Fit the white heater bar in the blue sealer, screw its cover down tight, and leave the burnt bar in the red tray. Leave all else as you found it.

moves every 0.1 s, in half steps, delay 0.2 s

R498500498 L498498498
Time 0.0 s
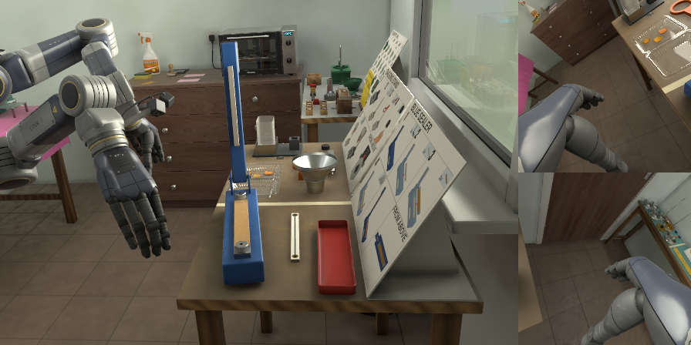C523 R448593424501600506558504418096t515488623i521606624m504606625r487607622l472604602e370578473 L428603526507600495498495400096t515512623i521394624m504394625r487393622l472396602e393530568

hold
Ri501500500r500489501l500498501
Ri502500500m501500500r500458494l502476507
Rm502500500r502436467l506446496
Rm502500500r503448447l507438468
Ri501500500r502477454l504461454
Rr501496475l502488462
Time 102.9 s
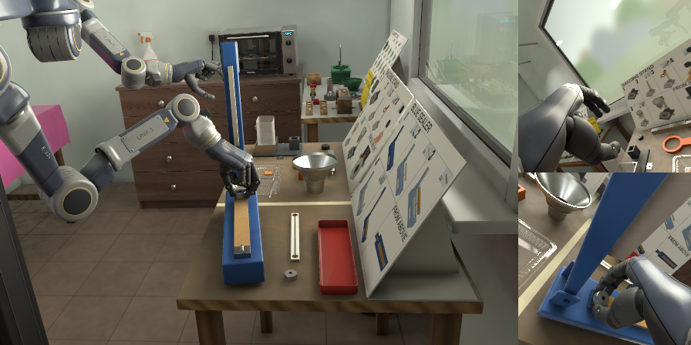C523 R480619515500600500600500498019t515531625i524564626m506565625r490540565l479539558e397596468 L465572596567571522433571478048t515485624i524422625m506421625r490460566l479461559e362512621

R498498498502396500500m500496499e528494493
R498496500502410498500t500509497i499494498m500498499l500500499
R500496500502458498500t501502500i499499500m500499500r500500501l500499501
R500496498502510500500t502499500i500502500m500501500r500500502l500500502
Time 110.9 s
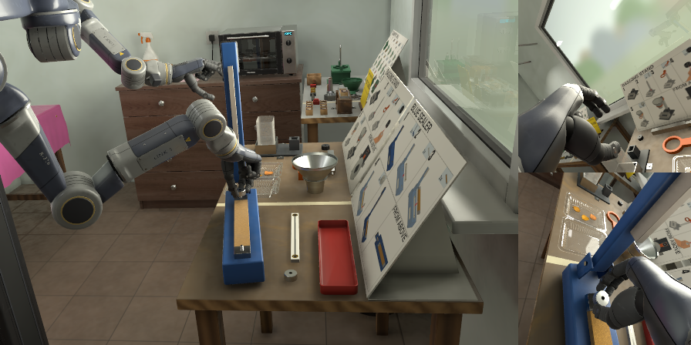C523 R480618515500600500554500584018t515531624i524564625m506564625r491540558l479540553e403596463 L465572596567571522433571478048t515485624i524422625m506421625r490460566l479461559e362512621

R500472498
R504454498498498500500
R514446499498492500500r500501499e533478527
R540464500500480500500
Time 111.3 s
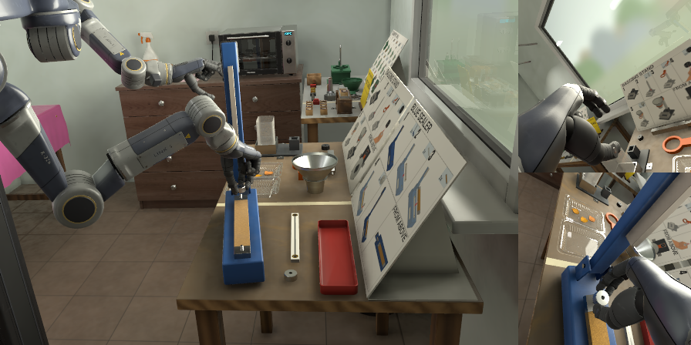C523 R480615515500600500554499584018t516531624i524564626m506565625r490541557l478541551e404595464 L465572596567571522433571478048t515485624i524422625m506421625r490460566l479461559e362512621

R565486504500470502500
R578502501500466502500
R572520501502466500500
R552552501502474498500
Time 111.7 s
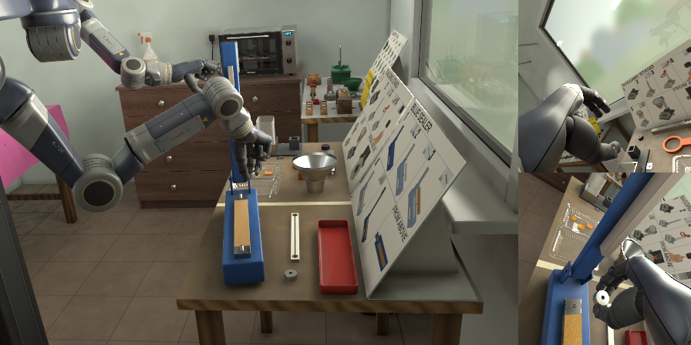C523 R489608516500600499541501591018t516531624i524564626m506565625r490542556l478542551e415588469 L464572596567571522433571478048t515485624i524422625m506421625r490460566l479461559e362512621

R532580499502484498500
R514588499
R502584498
R496566498500500498500
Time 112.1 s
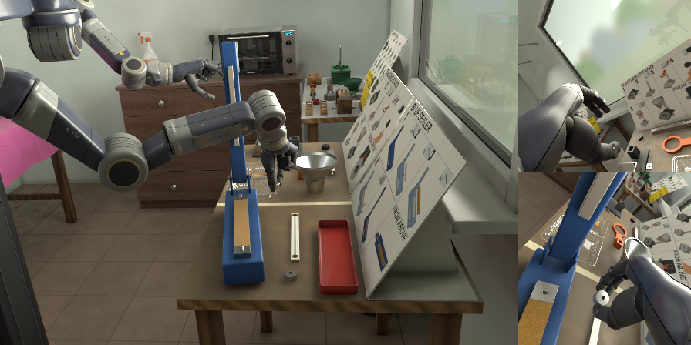C523 R502619517499600500522500598018t516531624i524564626m506565625r490542556l478542551e427579469 L465572596567571522433571478048t515485624i524422625m506421625r490460566l479461559e362512621

R496544496
R498530496
R498522498t501508498i499495499m500497499r500501500
R498510498t500502500i500499500m500499500r500501500
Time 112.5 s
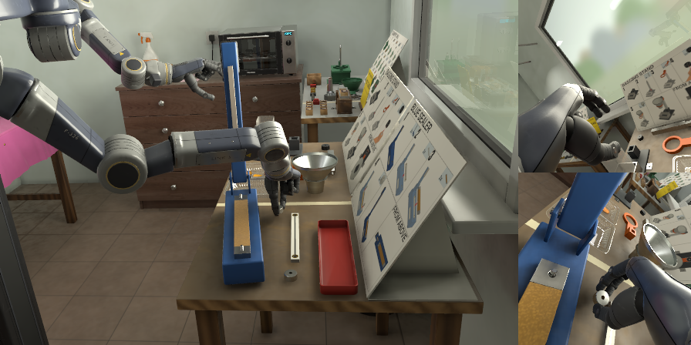C523 R502632517500600500521500598018t516531624i524564626m506565625r490542556l478542551e427580467 L465572596567571522433571478048t515485624i524422625m506421625r490460566l479461559e362512621

Rt500499500i500501500m500501500r500499500
Rt500498500i500502500m500502500r500499500
Rt500497500i500504500m500504500
Rt500495500i500505500m500505500
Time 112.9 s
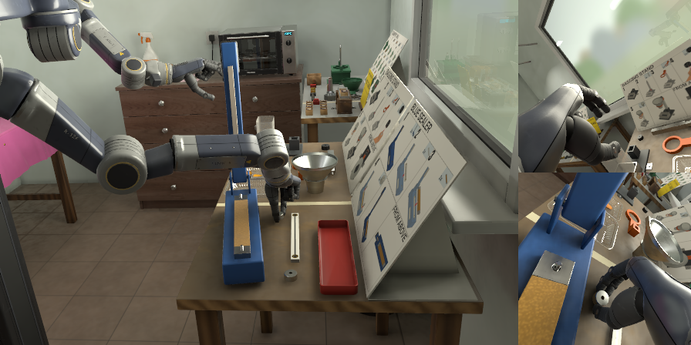C523 R502636517500600500521500598020t515530625i524565626m506565625r490543556l478542551e427580467 L465572596567571522433571478048t515485624i524422625m506421625r490460566l479461559e362512621

Rt500494500r500498503l500499501
Rm500502500r500499506l500498505
Rr500499505l500498504
Ri499500499l501499506
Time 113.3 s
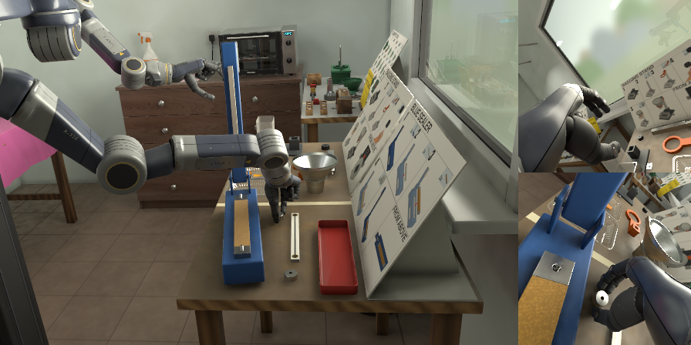C523 R502636517500600500521500598030t515525625i524570626m506570625r490541557l478541551e427580467 L465572596567571522433571478048t515485624i524422625m506421625r490460566l479461559e362512621

Rr500500502
Rr500500502l501500504
Rr500500502l500500502
Rr500500502
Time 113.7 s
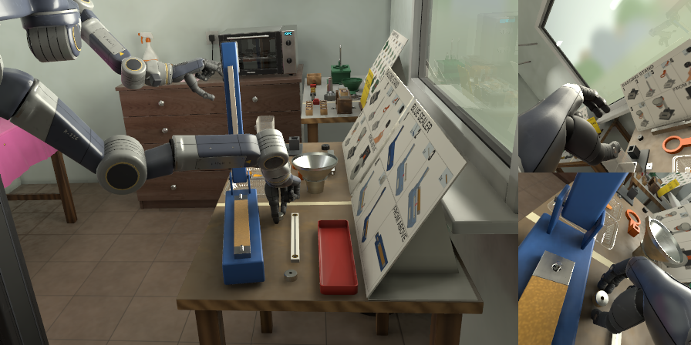C523 R502636517500600500521500598033t515523625i524570625m506571625r490540562l479539557e427580467 L465572596567571522433571478048t515485624i524422625m506421625r490460566l479461559e362512621

Rr500500502l500500501
R498494498r500500502 L498500496
R498478498 L495508486499504506500
R498456498 L489520473497506514500
R498432498 L484532459496510522500
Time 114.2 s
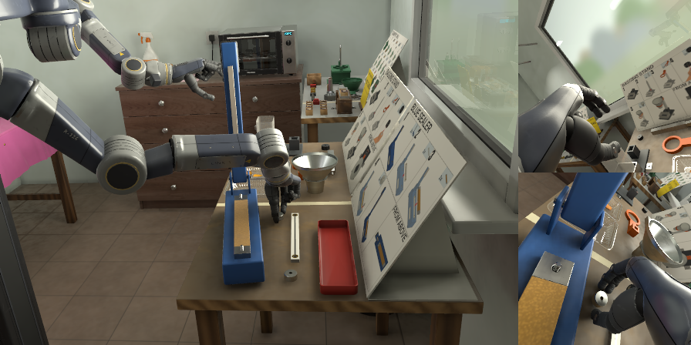C523 R502635517500600500521500598033t515523625i523571625m506571625r490540565l479539560e427580467 L465573595567571522432570478048t515485624i524422625m506421625r490460566l479461559e362513621

R498412496500502500500 L481542450496512526500e540476500
R497404488502504498500 L481548444495514531500e550474499
R493410472504510496500 L481550442493514533500e554480497
R489434447507520493500 L480550440495514533500e548498502
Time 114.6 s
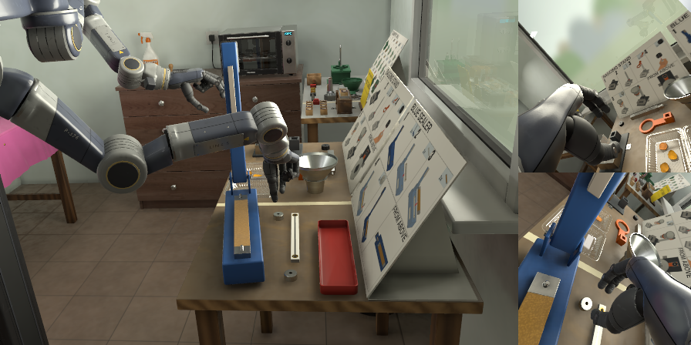C523 R502619516501600500522500597033t515523625i523571625m506571625r490540566l479539560e427580468 L461581586555583514419556482048t515485624i524422625m506421625r490460566l479461559e367509621

R487460427511526491500 L482548433495516531500e560502498
R484482417511530489500 L483544421495514529500
R484494415511530487500e446542477 L486538411496512526500
R486496415511530487500 L491528402496508520500
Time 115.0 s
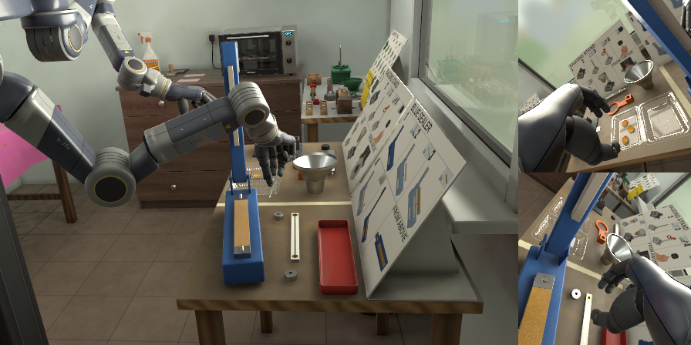C523 R500606504508599506537491592033t515523625i523571625m506571625r490540566l479539560e422586465 L456593571534594505407534490048t515485624i524422625m506421625r490460566l479461559e379508620

R486496417511530487500 L495516398497506514500e619538465
R486496419511530487500 L496508396e624546454
R486494419511530487500 L498500396500502504500e617556441
R484494417511532489500 L500498396500500502500e610562428
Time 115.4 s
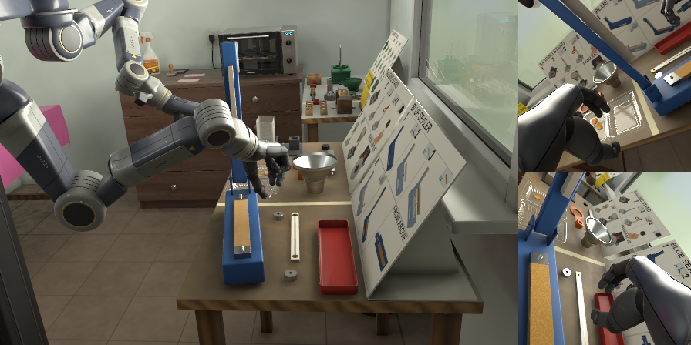C523 R498605488519598511554480582033t515523625i523571625m506571625r490540566l479539560e409595459 L454599552521598501402521495048t515485624i524422625m506421625r490460566l479461559e404513616

R484496417511532489500 L500498394e605562414
R484496419511530487500 L500498394500500500500e591558401
R485496421511530487500 L500498396500500502500e577546394
R485496421511530487500 L500498396e562542394
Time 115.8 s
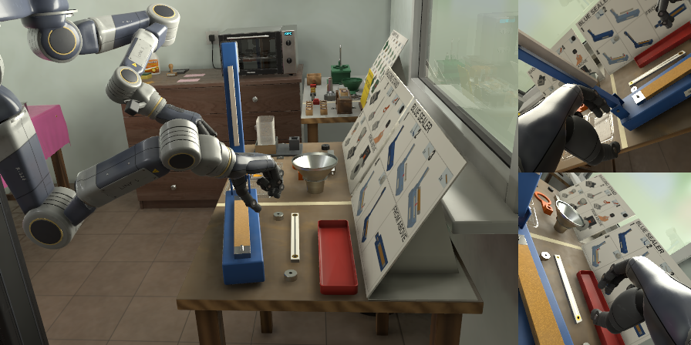C523 R496604470531594513570468564033t515523625i523571625m506571625r490540566l479539560e396600453 L455599529520598501402520495048t515485624i524422625m506421625r490460566l479461559e429527600

R485496421511530487500 L498498396e550536393
R485494421511530487500 L500498396e538532392
R485494421511530487500 L507498397500500502500e529520401
R487496421511532487500 L528504409499500506500e515514424
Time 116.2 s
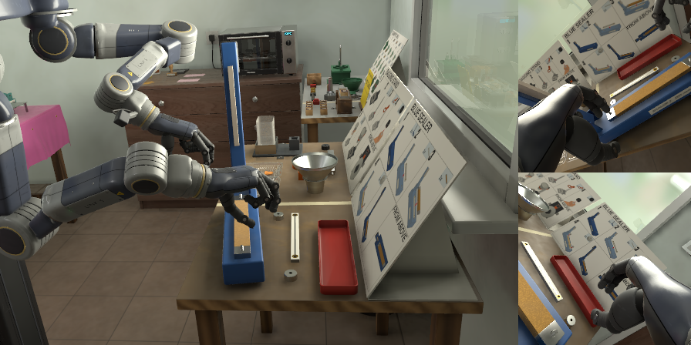C523 R493603452544589512579456543033t515523625i523571625m506571625r490540566l479539560e384602448 L455599506519598501402519495048t515485624i524422625m506421625r490460566l479461559e443536575

R487496425511532487500 L553510427499500510500e508506455
R486496431509528487500 L579516461497502514500e501498492
R488496437507526487500 L594522491497502516500e498498518
R492496455505520491500 L589532508497500516500e496506520
